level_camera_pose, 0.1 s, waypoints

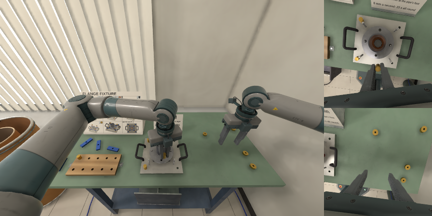R 337 459 345, 0 100 0, 100 0 0, 70. L 10 481 287, -1 100 -1, 95 1 30, 17. Base. Head 0 35. Camera 752, 0 58 81, 100 0 0
R584615336500600500600500500070 L502620322499600499595501530017 B500500500 E500500

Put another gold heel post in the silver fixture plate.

L520628320500600500594500534000 E501500
